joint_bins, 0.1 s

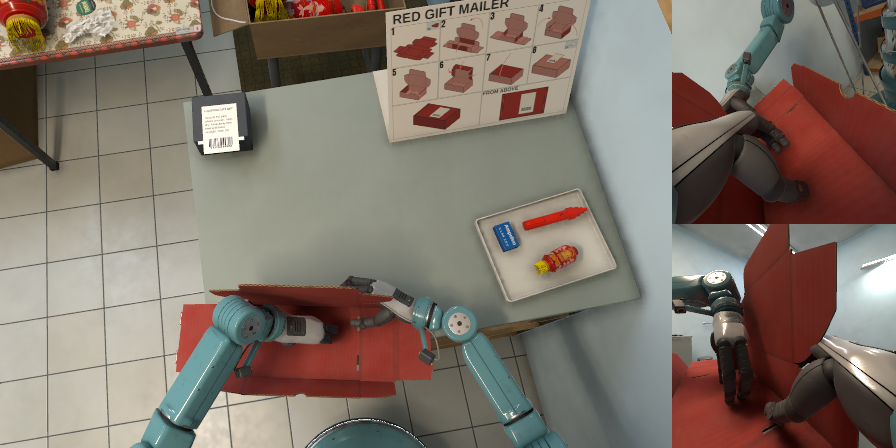R joints 15 14 -21 84 92 -43 -38, 467 -22 836, -2 81 -58, 83 34 44, 46, tips 12 17 124, 21 78 125, 4 78 124. L joints 42 24 -48 88 72 -76 -59, 431 71 817, 0 0 -100, 14 99 0, 57, tips 16 -10 124, 22 -81 125, 5 -82 125. Torso joints 324. Base. Camera 303 35 1952, 30 -6 -95, -18 -98 0

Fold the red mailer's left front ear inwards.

127 127 129 126 128 129 126 119 127 106 131 128 145 130 128 137 129 128 128 128 128 128 128 128 153 128 128 128 128 128 128 128 127 128 128 128 128 128
